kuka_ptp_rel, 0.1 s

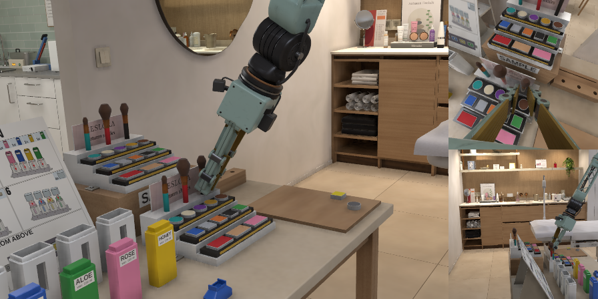R joints 12 30 122 89 13 -113, 808 -90 98, 49 13 -86, 26 -97 0, 24. Torso joints 36. Camera 93 798 455, 58 -77 -25, -81 -59 -5

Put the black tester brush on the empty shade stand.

PTP_REL {A1 0.01, A2 -0.16, A3 0.06, A4 -0.38, A5 0.01, A6 0.38}
